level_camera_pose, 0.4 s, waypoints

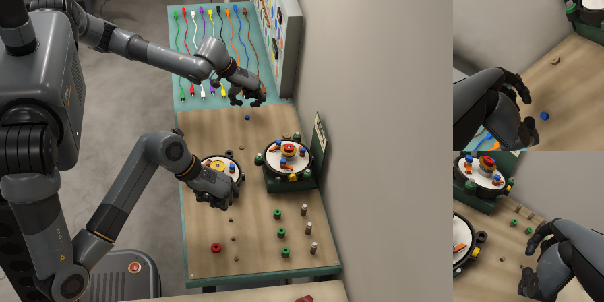R -17 1043 785, 0 100 0, 99 0 -13, 9, tips 17 28 108, 26 64 109, 6 44 75, -13 40 67. L 68 1097 1192, 0 100 0, -99 0 -11, 10, tips 17 -28 108, 26 -65 109, 6 -44 75, -13 -40 67. Base. Camera 1148, 1 74 67, 100 -1 0
R496761446500600500599500487009t500500500i500500500m500500500r500500500 L517774548500600500401500489010t500500500i500500500m500500500r500500500 B500500500

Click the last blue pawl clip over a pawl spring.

R499758412500600500599500511009t499500500 L519779548500600500401500489010i500499500r500500499
